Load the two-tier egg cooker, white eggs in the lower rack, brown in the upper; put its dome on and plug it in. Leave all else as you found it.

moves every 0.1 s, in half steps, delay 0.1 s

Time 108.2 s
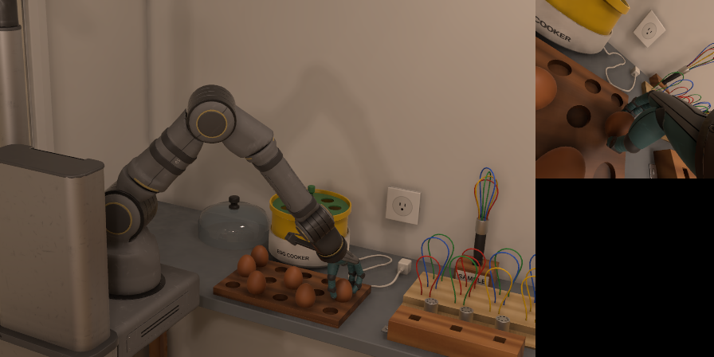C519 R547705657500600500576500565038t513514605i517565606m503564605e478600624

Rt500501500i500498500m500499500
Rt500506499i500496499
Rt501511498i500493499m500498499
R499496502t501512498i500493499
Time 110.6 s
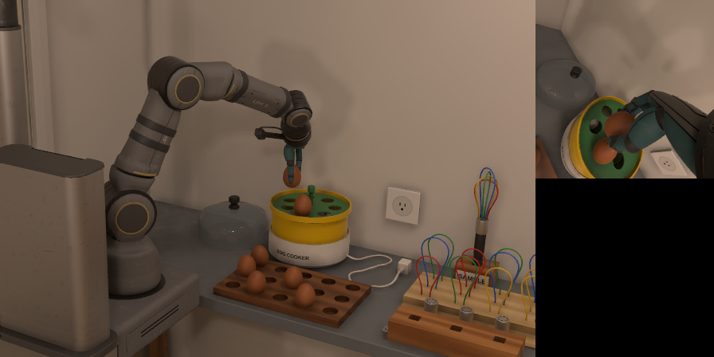C519 R519661718501600499513501599036t513515604i518564605m504563605e461591644

R494532515
hold
hold
hold
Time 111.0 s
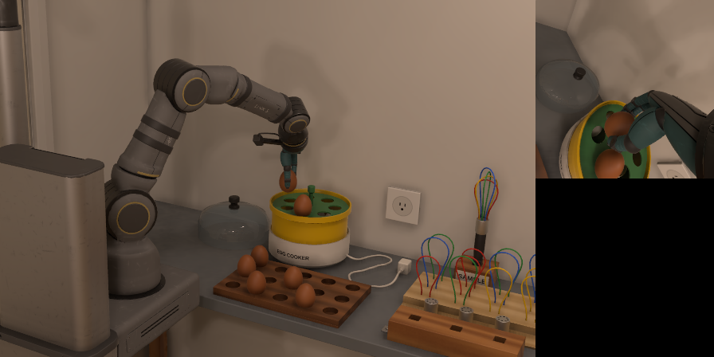C519 R518665720501600500512500599036t513515604i518564605m504563605e463592645

R503522499
R502544501
R502558501
R500552500502500501500
R500538500
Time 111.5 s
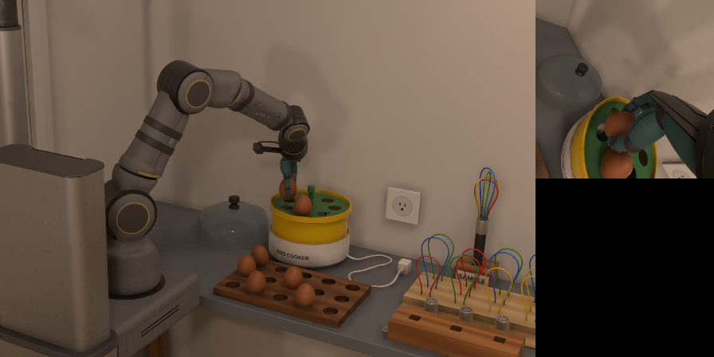C519 R518673720500600500512500599036t513515604i518564605m504563605e466594646

R500526500t501508499i499494499m500497499
R500514500t500503500i500498500m500499500
Rt500499500i500501500m500501500
R500502500t500499500m500502500
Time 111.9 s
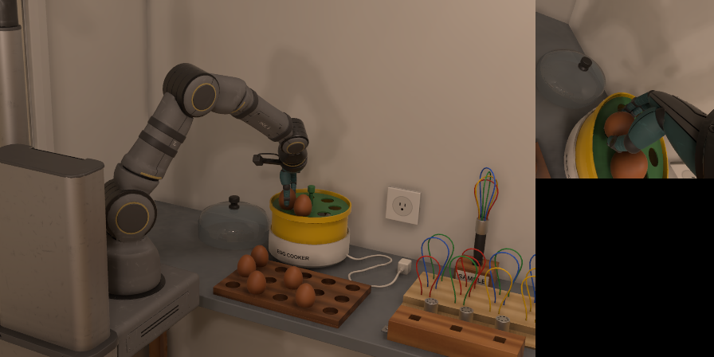C519 R518677720500600501512499599037t513514604i518565605m504563605e467595646

Rt500498500i500502500m500502500
R502500501t500498500i500503500m500503500
Rt500495500i500505500m500505500
Rt500496500i500503500m500505500
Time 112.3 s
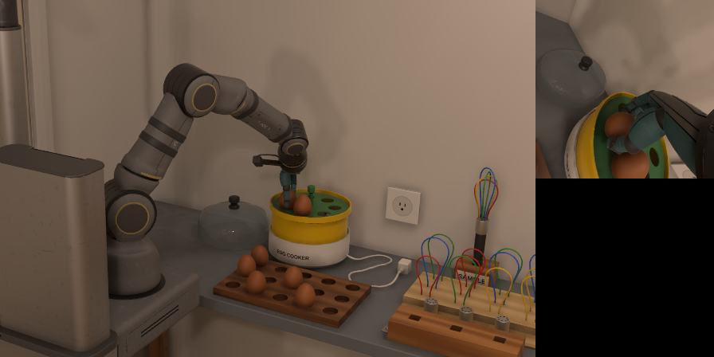C519 R518677720500600501512499599042t513512604i518567605m503566605e467595646

hold
hold
hold
hold
R500472500
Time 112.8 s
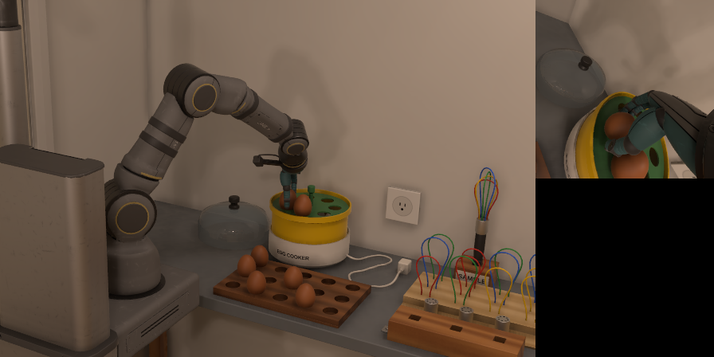C519 R518677720500600501512499599049t513509604i518570605m503570605e467595646

R497444494t500498500i499502500m500502500
R482422475500496500500
R464426452499492502500t500499500m500501500
R447464428499488502500
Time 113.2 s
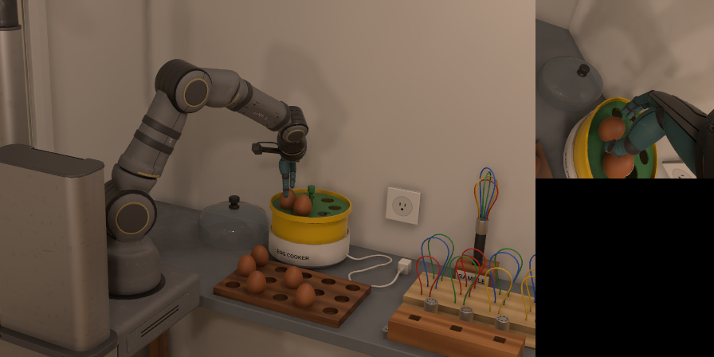C519 R515666716500600501510499600052t513507604i517571606m503572605e460591642

R438510416499484502500
R439558417500484500500
R447586428500486500500
R465606450
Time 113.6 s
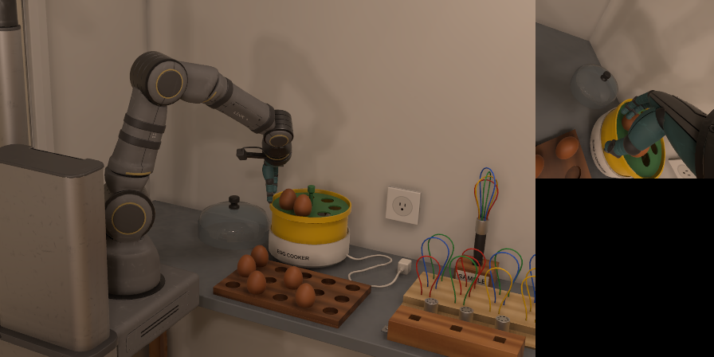C519 R505673702500600501501499600052t513507604i517572605m503572605e452587637

R479614471497496501500
R491604486
R496580495
R498546499
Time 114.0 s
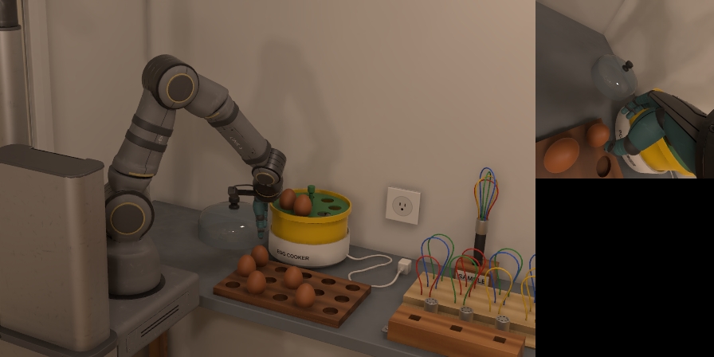C519 R502691698500600500499500600052t513507604i517572605m503572605e460590638

hold
hold
hold
R502524501
R504548502t500503500i500498500m500497500
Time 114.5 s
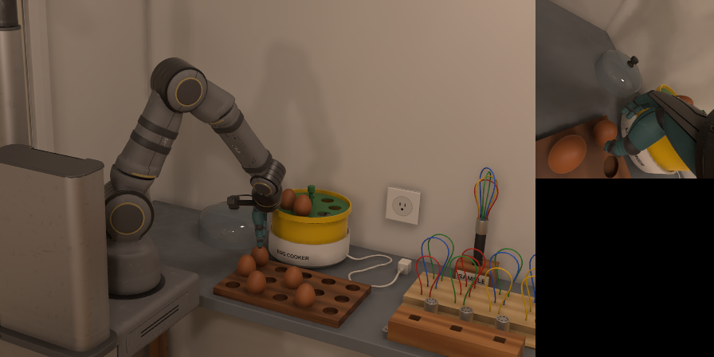C519 R502693698500600500499500600052t513507604i517572605m503572605e462591639

R504564502t500506500i500496500m500495500
R502558501m500495500
R500538500t500505500i500495500m500495500
Rt500504500i500495500m500495500
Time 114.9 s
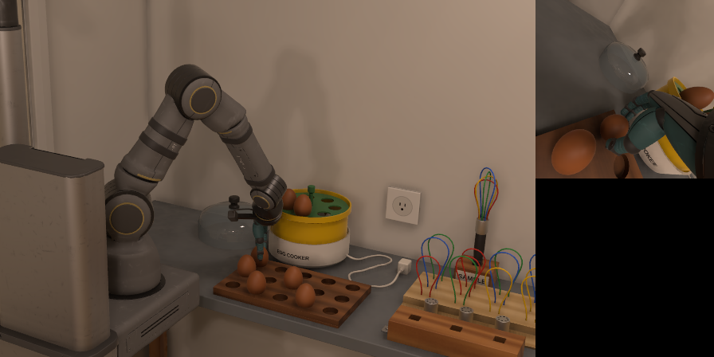C519 R502704698500600500499500600043t513512604i517568605m503567605e471595640

Rt500504500i500495500m500495500
Rt500504500i500494500m500495500
Rt500501500i500499500m500499500
Rt500505499i500497499m500499499
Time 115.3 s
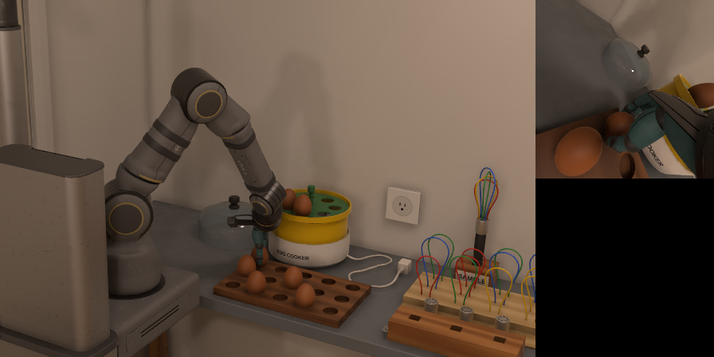C519 R502705698500600500499500600037t513514605i517564606m503563606e471596640

Rt500510499i500494499m500498499
R502496501t501511498i500493499m500497499
R502474501t501511498i500492499m500496499
R502448501t501511498m500495499
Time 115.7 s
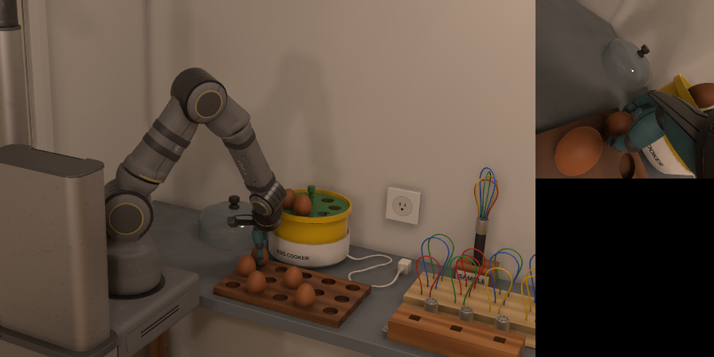C519 R502705698500600500499500600036t513515604i518564605m503563605e470595640

R500416500
R500394500
R505382503
R517380506
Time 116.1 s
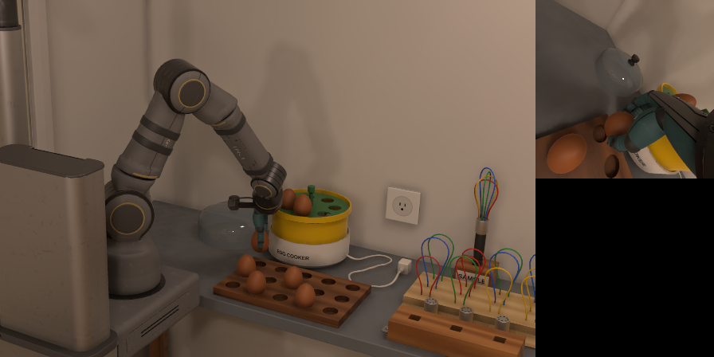C519 R502689698500600500499500600035t513515604i518564605m503562605e457589638

R537386512500502500500
R555396520500506500500
R577416526500514500500
R591434533501520503500
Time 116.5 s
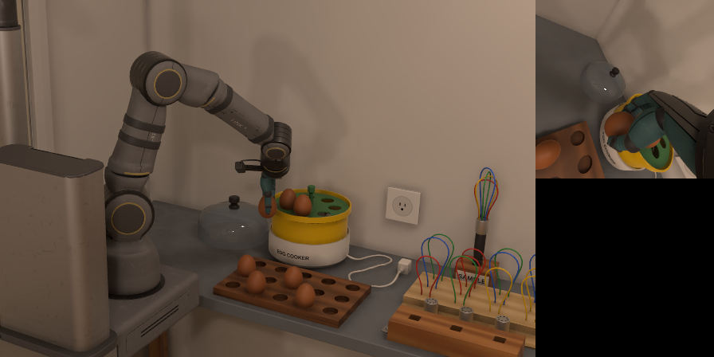C519 R509669700501600500501500600035t513515604i518564605m503562605e453587637

R602452537502522501500
R609464538500522500500
R609478538501522498500
R601492536500520500500
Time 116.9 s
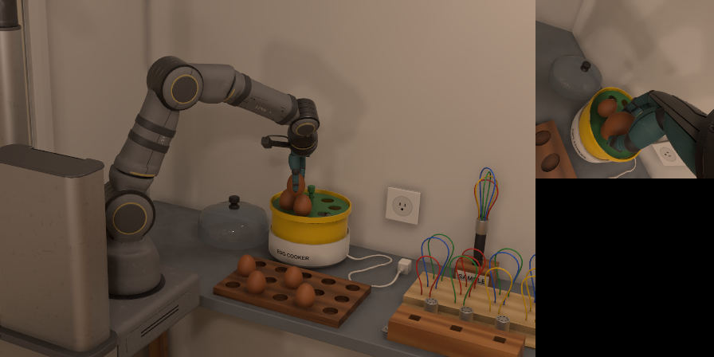C519 R527661707500600500514500599035t513515604i518564605m503562605e465592642

R572516526501514498500
R542534515
R517532506
hold
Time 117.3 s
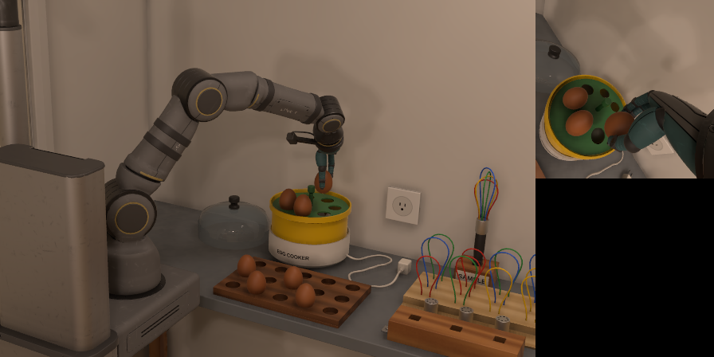C519 R539664711500600500522500598035t513515604i518564605m503562605e472597645

hold
hold
hold
R498522499
R497544501
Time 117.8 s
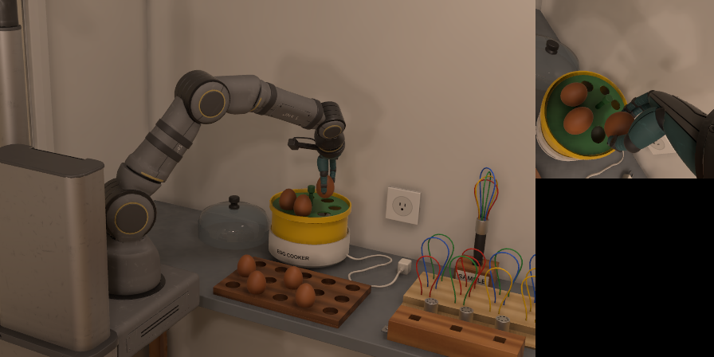C519 R540665711500600500522500598035t513515604i518564605m503562605e472598645

R499558502
R499554502
R500540500
R500528500t500508499i500494499m500497500
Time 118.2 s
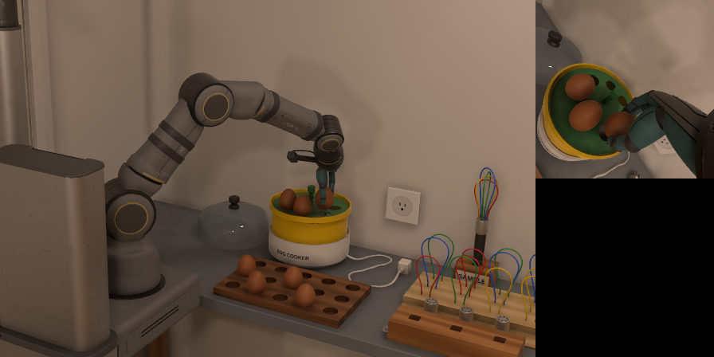C519 R539675711500600500522500598035t513515604i518564605m503562605e475600646

R500514500t500503500i500498500m500499500
Rt500499500i500501500m500501500
R500502500t500499500i500502500
Rt500498500i500502500m500502500
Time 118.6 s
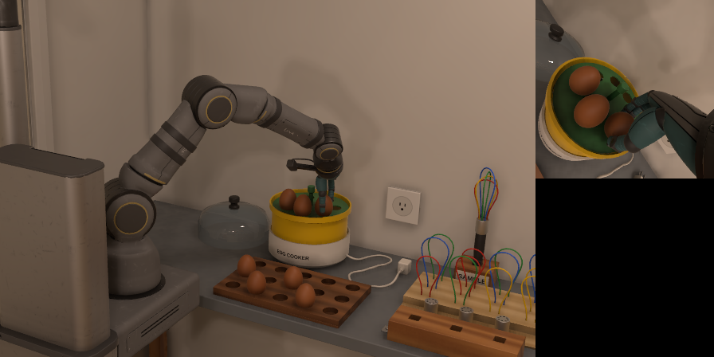C519 R539677711500600500522500598038t513514605i518565606m503563605e475600646

Rt500498500i500502500m500503500
Rt500495500i500505500m500506500
Ri500504500
Rt500497500
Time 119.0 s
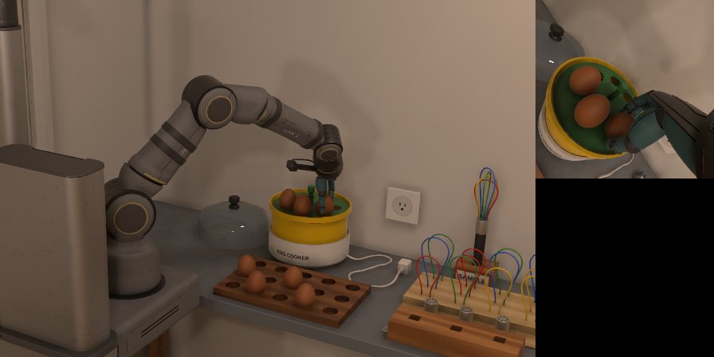C519 R539677711500600500522500598045t513511605i518569606m503568605e476600646

hold
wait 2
R499472497
R496444491t500498500i500502500m500502500
R485422468500502500500
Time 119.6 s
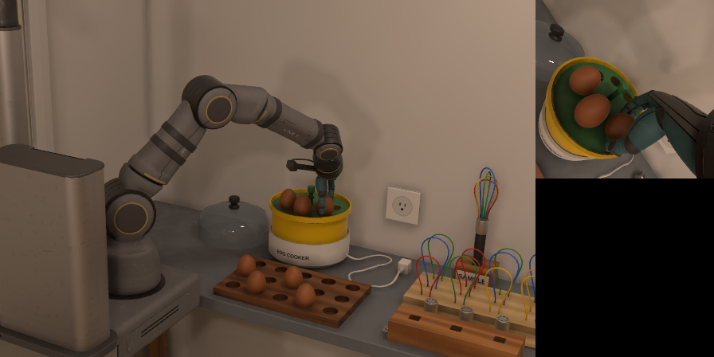C519 R539675711500600500522500598049t512509605i518570606m503570605e474599645

R472426441499504502500
R460458412499508502500
R454494397499510502500
R450526388500510500500
